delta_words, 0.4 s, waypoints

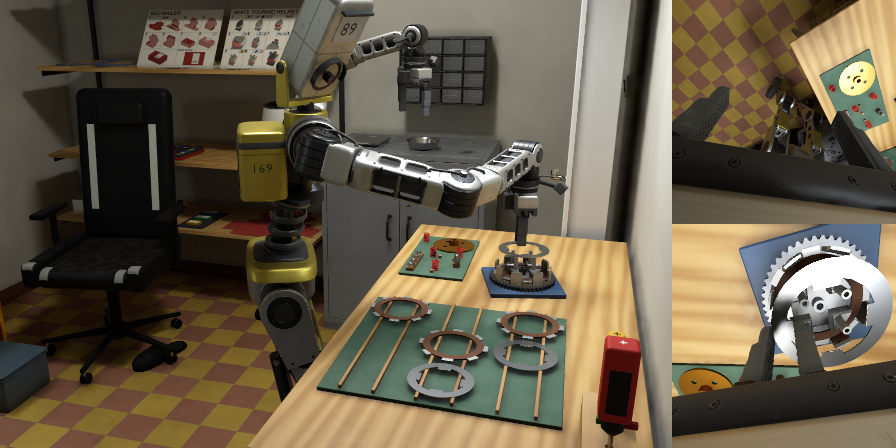R 437 540 1572, 0 100 0, -8 0 -100, 22. L 222 289 2011, 0 100 0, 46 0 -89, 110. Base. Camera 640, 0 30 95, 100 1 0

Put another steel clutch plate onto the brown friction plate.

R down 7 tipaway 0 close 12 L right 0 B500500500
